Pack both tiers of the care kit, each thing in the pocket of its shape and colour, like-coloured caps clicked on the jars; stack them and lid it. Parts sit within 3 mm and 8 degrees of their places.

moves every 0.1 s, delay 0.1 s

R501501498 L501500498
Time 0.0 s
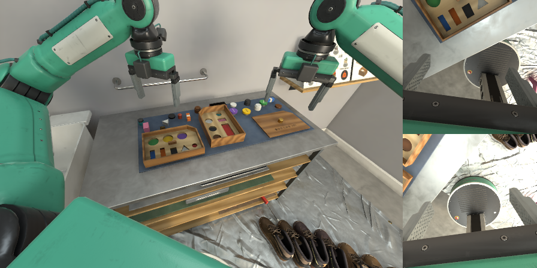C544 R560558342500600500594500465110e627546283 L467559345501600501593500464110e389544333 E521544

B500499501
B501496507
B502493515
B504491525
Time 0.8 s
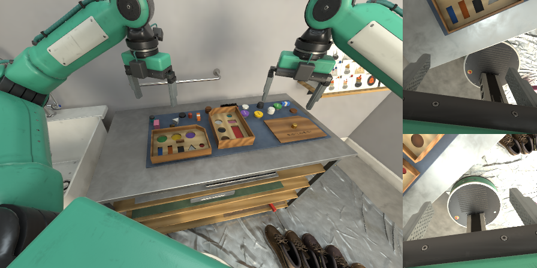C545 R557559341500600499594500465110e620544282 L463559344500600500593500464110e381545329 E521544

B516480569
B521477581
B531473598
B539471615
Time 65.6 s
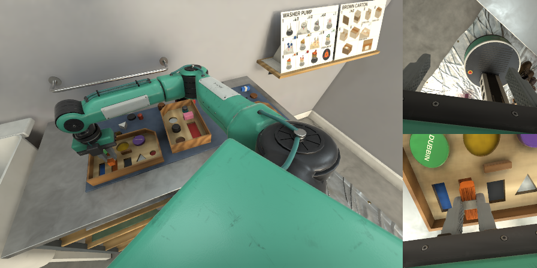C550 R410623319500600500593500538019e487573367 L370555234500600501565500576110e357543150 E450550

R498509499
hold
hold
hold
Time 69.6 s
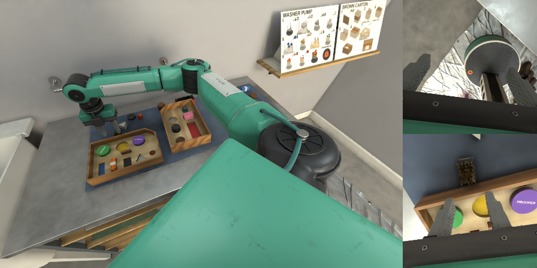C550 R400619353500600500596500529044e489567369 L370555234500600501565500576110e357543150 E450550

R495500513500501500500
hold
hold
hold
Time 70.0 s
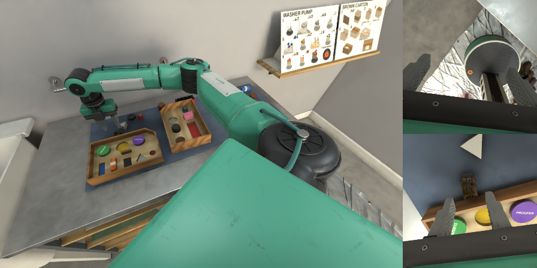C550 R399618357500600499596500528044e489567369 L370555234500600501565500576110e357543150 E450550

R499505500
R498510499
R498519498
R498525498501501500500
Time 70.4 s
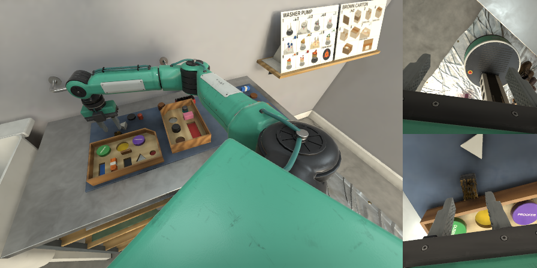C550 R399622356500600500596500528044e489569369 L370555234500600501565500576110e357543150 E450550

R499526499
R499524499
R499519500
R498512500
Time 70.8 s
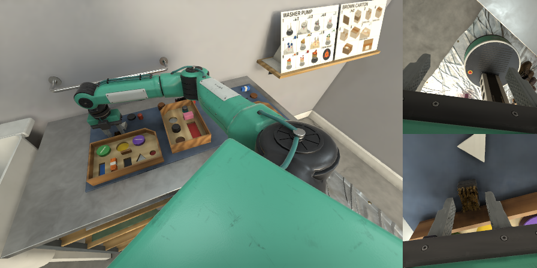C550 R399632356500600500596500527044e489574368 L370555234500600501565500576110e357543150 E450550

R498507500
hold
hold
hold
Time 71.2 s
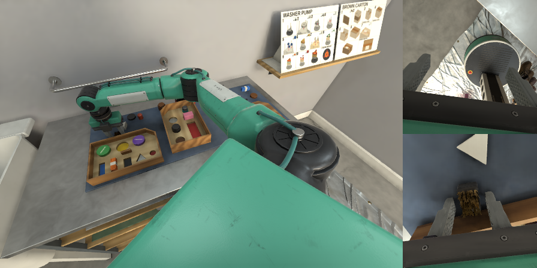C550 R399633356500600500596500527044e489575368 L370555234500600501565500576110e357543150 E450550

hold
R499501500500500500471
hold
R498502500
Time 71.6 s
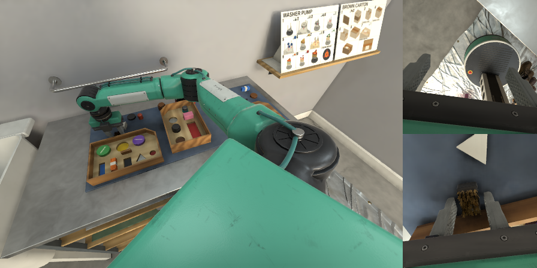C550 R399633356500600500596500527027e489575368 L370555234500600501565500576110e357543150 E450550

hold
R498501500
R499494500e507492505
R499485500e507487506
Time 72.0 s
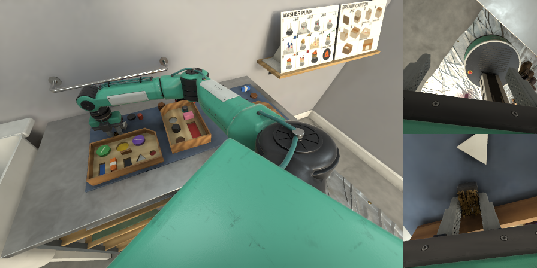C550 R399632356500600500596500527027e489574368 L370555234500600501565500576110e357543150 E450550

R498471500e509482507
R499460498e508479507
R506462489499499500500e511481508
R513472478499498500500e516484509
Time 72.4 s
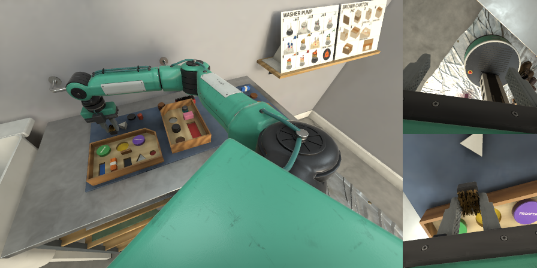C550 R400617354499600500596500528027e490566370 L370555234500600501565500576110e357543150 E450550

R520485467500497500500e519492509
R524496460500496499500e520500508
R526502458500496499500e519503507
R526503457499496499500e516500506
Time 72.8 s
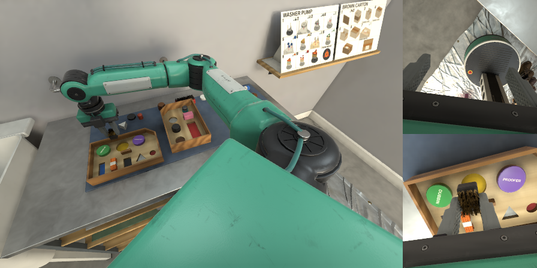C550 R411612338499600501594501533027e495566372 L370555234500600501565500576110e357543150 E450550

R526506458499496499500
R524510461500496499500
R515520474
R505529489499499500500
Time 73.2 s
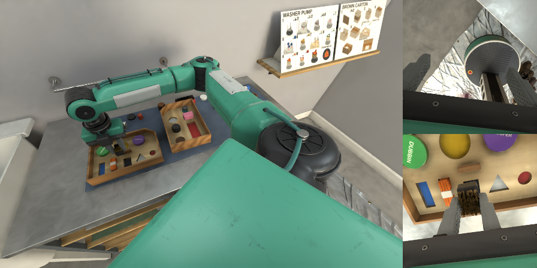C550 R421616323500600501593500538027e497568372 L369555234500600501565500576110e356543150 E450550

R500528497
R499521500
R499511500
R498504500
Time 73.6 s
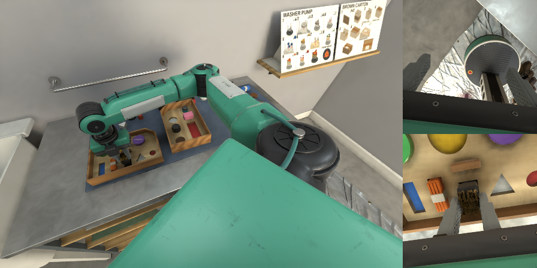C550 R421625322499600500592501538027e498573372 L369555234500600501565500576110e356543150 E450550

R498502500
hold
hold
hold
